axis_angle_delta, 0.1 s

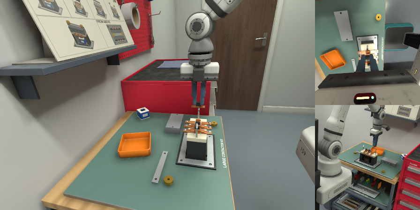R 476 -69 979, 0 0 -100, -100 -5 0, 13. Base. Camera 429 458 1199, 31 -86 -40, -95 -31 -7

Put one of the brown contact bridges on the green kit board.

position: 0.7 -3.8 1.0; rotation: -0.05 0.99 0.09 0.2; gripper: 0.0
